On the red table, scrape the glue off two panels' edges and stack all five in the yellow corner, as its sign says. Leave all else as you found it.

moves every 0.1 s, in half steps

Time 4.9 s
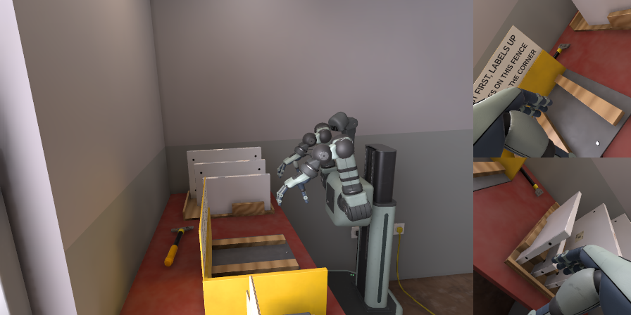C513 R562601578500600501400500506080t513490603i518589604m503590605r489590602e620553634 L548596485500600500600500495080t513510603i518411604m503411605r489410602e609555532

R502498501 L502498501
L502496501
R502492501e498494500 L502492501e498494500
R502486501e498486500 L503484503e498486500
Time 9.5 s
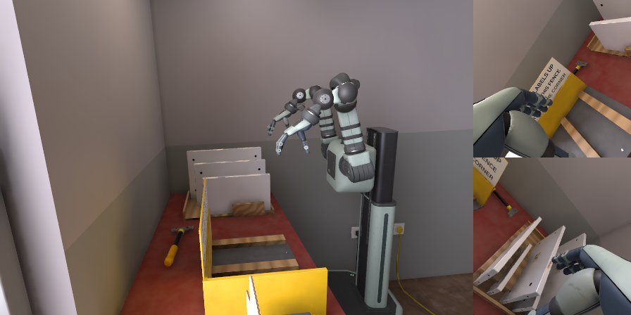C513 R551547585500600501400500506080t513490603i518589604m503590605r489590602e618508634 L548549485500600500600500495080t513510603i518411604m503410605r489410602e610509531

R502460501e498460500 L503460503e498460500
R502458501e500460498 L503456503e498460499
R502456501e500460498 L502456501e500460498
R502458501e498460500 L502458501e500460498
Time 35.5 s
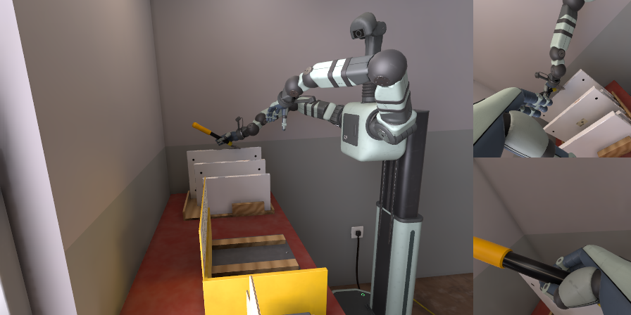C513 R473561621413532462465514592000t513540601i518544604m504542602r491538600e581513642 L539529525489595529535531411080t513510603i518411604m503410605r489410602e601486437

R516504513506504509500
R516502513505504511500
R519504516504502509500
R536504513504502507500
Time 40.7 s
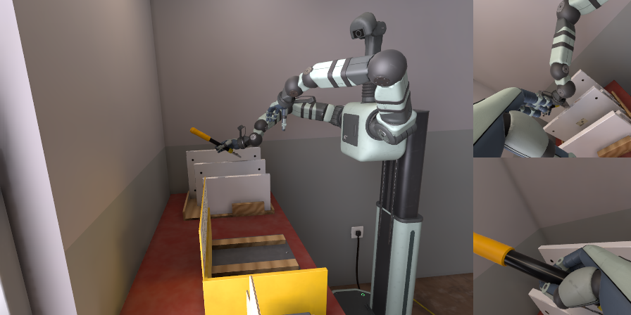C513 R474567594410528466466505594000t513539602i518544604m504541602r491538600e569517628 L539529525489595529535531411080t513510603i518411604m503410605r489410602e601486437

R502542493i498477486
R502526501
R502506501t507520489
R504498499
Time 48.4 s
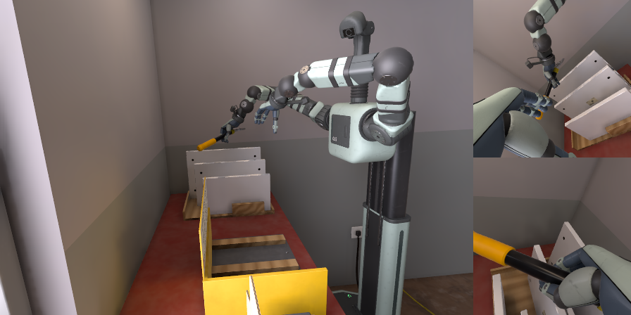C513 R480555583479587455426516565000t513539602i518544604m504540602r491538600e563500631 L526529506485595527548530417080t513510603i518411604m503410605r489410602e599486429

B547509559
B549509561
R508494498 B551509564
B551510565
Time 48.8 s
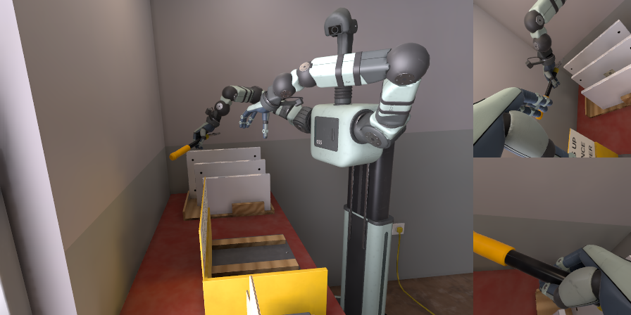C513 R453555544488587452415516550000t513539602i518544604m504540602r491538600e526500608 L513529477480595523562531428080t513510603i518411604m503410605r489410602e600486415

B550510563
B547509558
B542507553
B537506547
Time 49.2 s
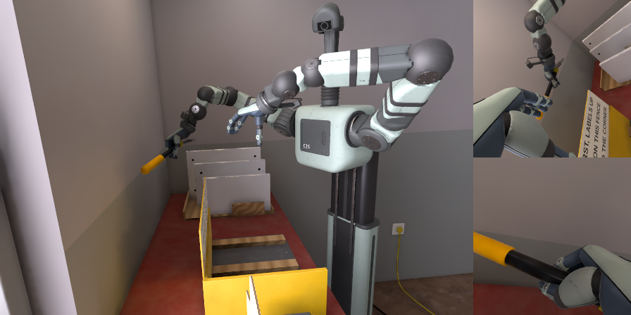C513 R435555503496587451408516535000t513539602i518544604m504540602r491538600e495500579 L506530448477595520574531440080t513510603i518411604m503410605r489410602e603486403

B532505540
B524504530
B516503521
B508501511
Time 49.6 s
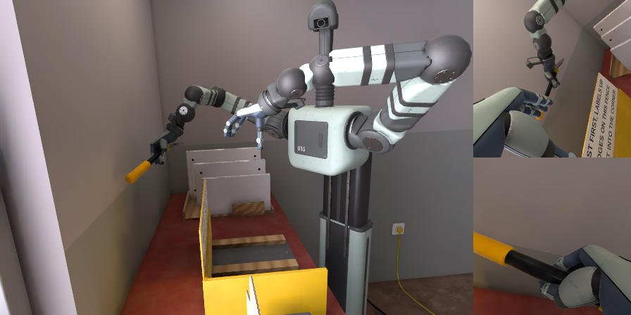C513 R430555483500587451405516527000t513539602i518544604m504540602r491538600e481500561 L505529434475595518579531446080t513510603i518411604m503410605r489410602e605486396

hold
hold
hold
hold
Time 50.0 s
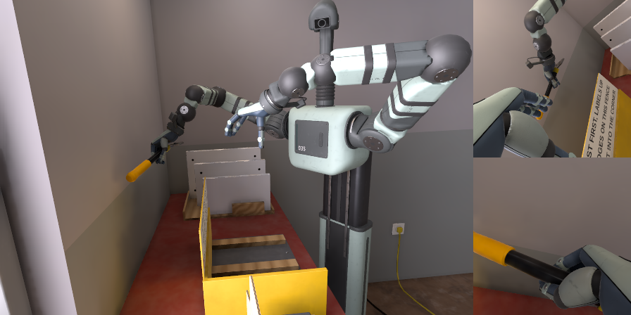C513 R431554485500587450405515527000t513539602i518544604m504540602r491538600e480500560 L505529435475595517579531446080t513510603i518411604m503410605r489410602e605486396

hold
Rt508521489
hold
hold
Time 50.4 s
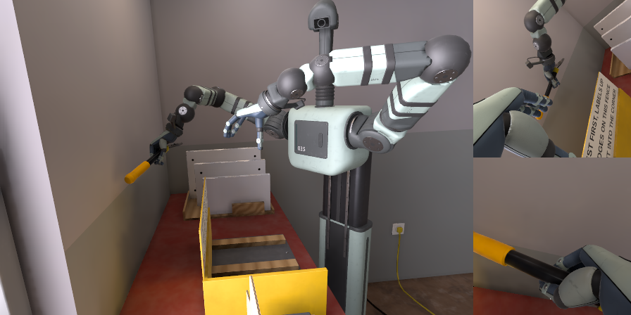C513 R430555484500587451405516527000t513539602i518544604m504540602r491538600e480500560 L505529434475595517579531446080t513510603i518411604m503410605r489410602e605486396

hold
R503502505500500500500
R505528513507496496500
R506558525517492494500
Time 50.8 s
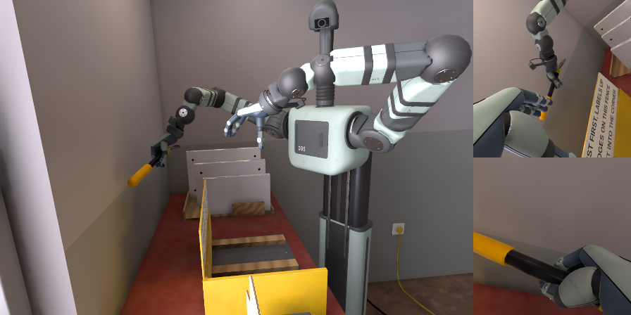C513 R431559486503589454405516525000t513539602i518544604m504540602r491538600e480501560 L505529434475595517579531446080t513510603i518411604m503410605r489410602e605486396

R509580537521490493500
R511588543522490490500
R512594547526490489500
R513594544527490491500
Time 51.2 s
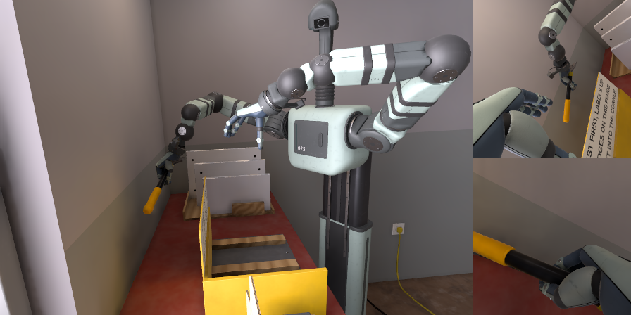C513 R433580496513595472404519521000t513539602i518544604m504540602r491538600e478506560 L505529434475595517579531446080t513510603i518411604m503410605r489410602e605486396

R513594542525490492500
R513592542525488492500e483538484
R513594542525488492500e484536479
R512594540523490492500e485534475
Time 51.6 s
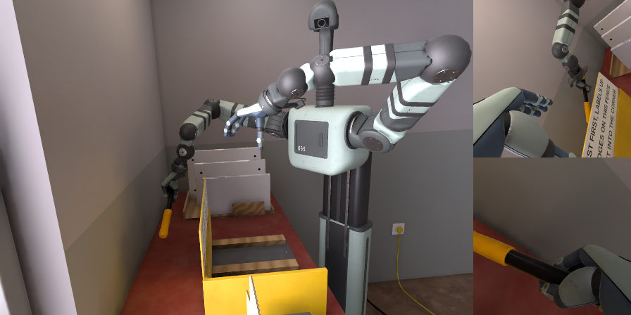C513 R436601506521597492404522517000t513539602i518544604m504540602r491538600e475513557 L505529434475595517579531446080t513510603i518411604m503410605r489410602e605486396

R511584534513494495500
R510572524504498499500
R507566513
R505562503
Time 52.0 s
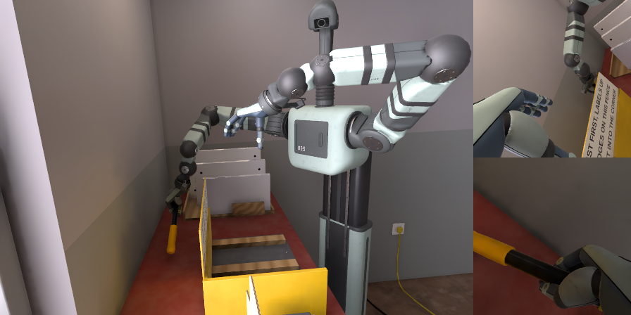C513 R437618510523597497404523516000t513539602i518544604m504540602r491538600e473520555 L505529434475595517579531446080t513510603i518411604m503410605r489410602e605486396

R504558499
R502558500
R502558500
R502558501
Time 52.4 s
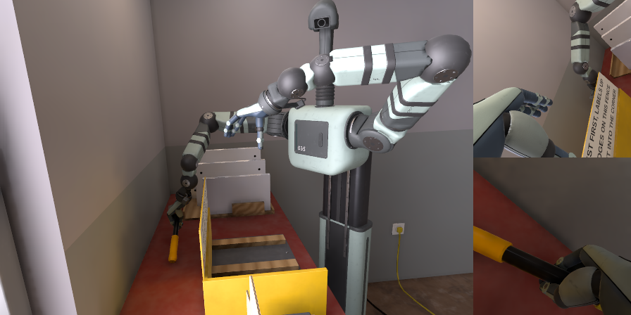C513 R437631510523597496404523516000t513540602i518544604m504540602r491538600e471527550 L505529434475595517579531446080t513510603i518411604m503410605r489410602e605486396

R502556500i498476485
R502548500
R504538499
R502528500
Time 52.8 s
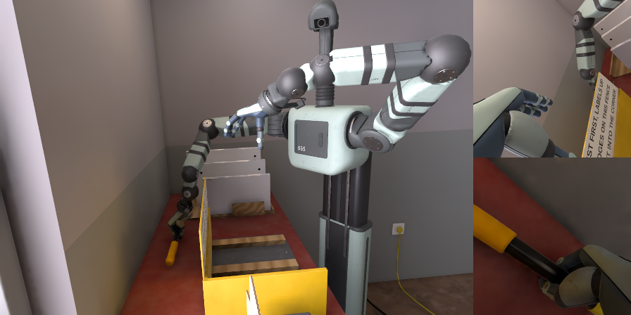C513 R437642510523597496404523516000t512540602i518543603m504540602r491539600e471534546 L505529434475595517579531446080t513510603i518411604m503410605r489410602e605486396

R502516500e500518494
hold
hold
Rr500499499
Rt507516492i498483490m500498499
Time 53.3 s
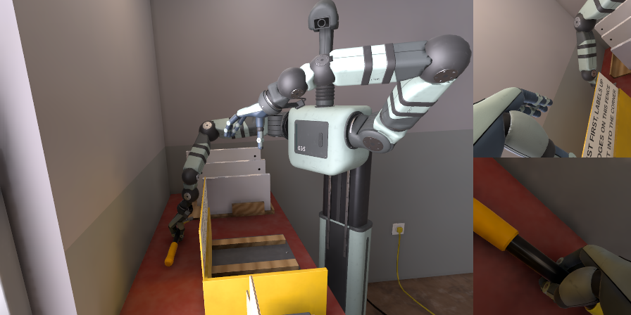C513 R437643510523597496404523516000t512540602i518542603m504540602r491539600e471536546 L505529434475595517579531446080t513510603i518411604m503410605r489410602e605486396

Rt502505498i499494497m500499500r500499500
Rt500499500i500501500m500501500r500501501
hold
Rt500499500m500501500r500502500
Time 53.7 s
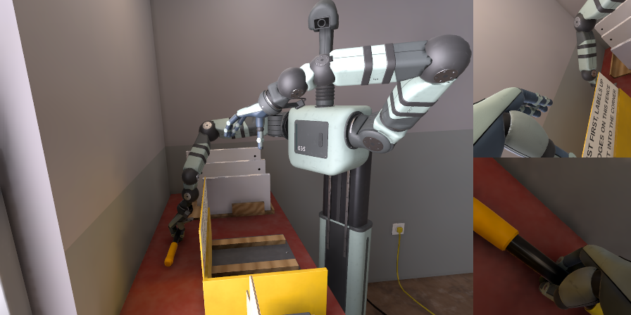C513 R437643510523597496404523516000t513538602i518545604m504541602r491540600e471536546 L505529434475595517579531446080t513510603i518411604m503410605r489410602e605486396

Ri500499499m500502500
Rt500497500i500501499m500503500r500504500
Rt500490501i500507500m500509501r500508500
Rt500482502i500511501m500512502r500519501
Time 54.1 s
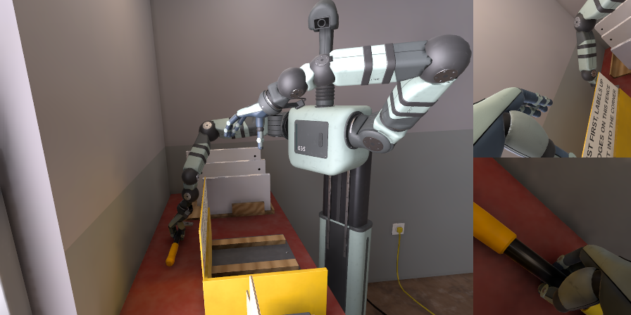C513 R437643510523597496404523516003t513532603i518549604m504546602r490547601e471536546 L505529434475595517579531446080t513510603i518411604m503410605r489410602e605486396

Rt500478502i499514502m500514503r500522500
Rt500481501i499514501m500515502r500518500
R502498501t500488500i499514500m500515501r500517499
Rt500495500i500514500m500513500r499505501
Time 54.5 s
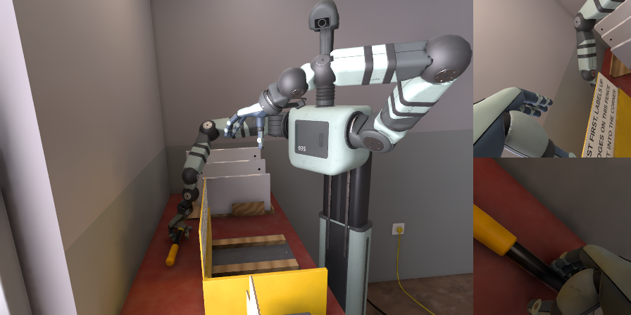C513 R437643510523597496404523516038t513512604i517563605m504564605r490571601e471536546 L505529434475595517579531446080t513510603i518411604m503410605r489410602e605486396

Rt500499500i500512500m500510500r499499501
Ri500510500
hold
R500500502m499503501
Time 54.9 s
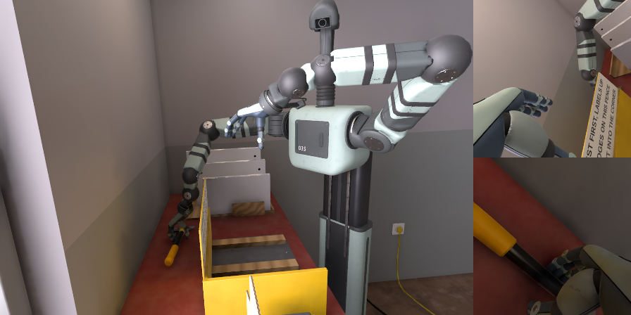C513 R437642510522597496404523516045t513512604i517569605m504570604r489568602e471536546 L505529434475595517579531446080t513510603i518411604m503410605r489410602e605486396

R501476504i500506501m499502501r500499500
R499446502m499500501
R490424501i500496500m500496500
R481414499i500493500
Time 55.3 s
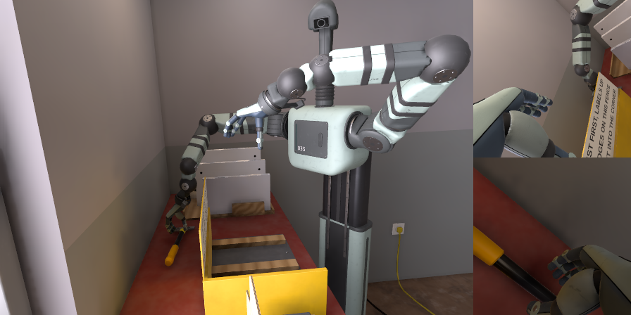C513 R435630510523597496404523516046t513512604i517572605m503569605r489567602e471529549 L505529434475595517579531446080t513510603i518411604m503410605r489410602e605486396

R470408497i500493500m501496500
R462402495
R466396496e506460507
R476396496502496500500t500498500i500501500m500502500r500502500 L502502501t500499501i500502501m500502500r500502500
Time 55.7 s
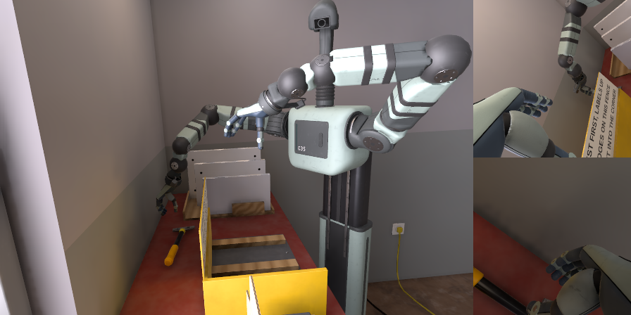C513 R427609509523597496404523516042t513512604i517567605m504566605r489567602e472519552 L505529434475595517579531446080t513510603i518411604m503411605r489410602e605486396

R486410493502484500500 L506504509498502499500t500495501i500505501m500505500r500505500
R493428489502472500500 L510508514495502497500t500492501i500508501m500508500r500508500
R499450488502466500500 L508510516493502498500t500490501i500509500m500510500r500510500
R500468485502464501500i500501500 L508512516493504498500t500489500i500510500m500511500r500511500
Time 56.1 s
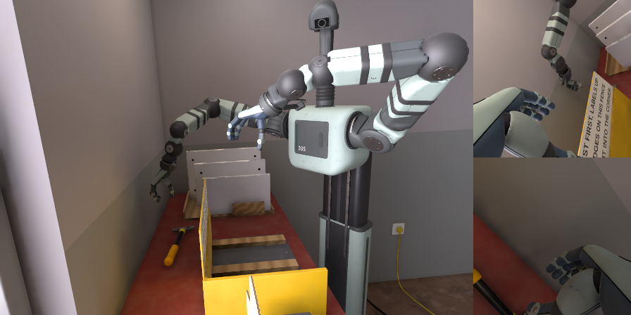C513 R426595507523597503403524496045t512510604i517568605m503569605r489569602e474512554 L506531437477596514578527444067t513501605i518421605m503420605r490420602e604485397

R500478485502462501500 L508512516495504495500t500489500i500510500m500511500r500511500
R500478485502462500500 L508512516495504495500t500498500i500502500m500501500r500506500
R500476485502462500500 L509512518493504498500t500485500i500509500m500505500r500506500
R502476485502462501500 L511512518493502498500t500497500i500502500m500502500r500502500
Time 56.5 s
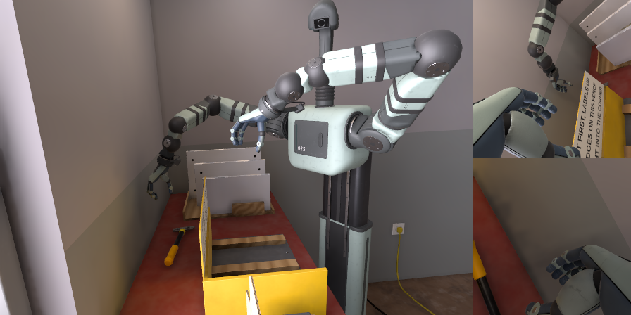C513 R425591504521597511408524468046t512510604i517569605m503569605r489569602e475509555 L507534441480597510577522441047t513489605i518430606m503427605r490429602e603483398

R504476484502464501500 L511510518495502497500t500497500i500503500m500505500r500502500
R504476484502464500500 L509510518495504497500t500492499i500506500m500504500r500501500
R506476482500462500500 L505512521493504496500t500501500i500501500m500502500
R509476479500462502500 L502512524493504496500
